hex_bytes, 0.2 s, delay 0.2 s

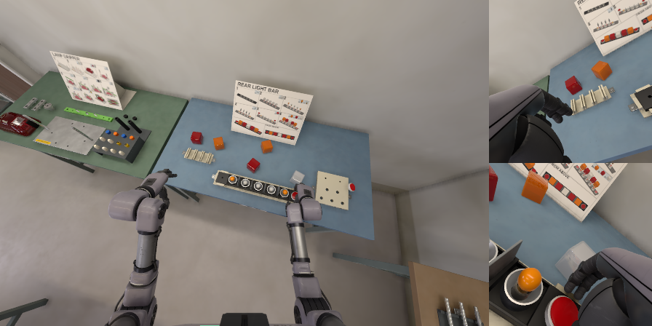R 273 853 196, 0 100 0, 26 0 97, 52, tips 15 13 125, 23 80 125, 5 80 125, -11 40 63, -27 38 58. L -309 661 181, 0 100 0, 0 0 -100, 96, tips 15 12 123, 26 -105 124, 5 -106 125, -16 -106 122, -40 -102 103. Base. Head 0 66. Camera 892, 0 91 41, 100 0 0

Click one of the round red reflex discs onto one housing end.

7FA7267F4800800800762800800800800800800800800800800800800800800800800800800800800800000800800800800800800800800800800800800800800800800800800800800
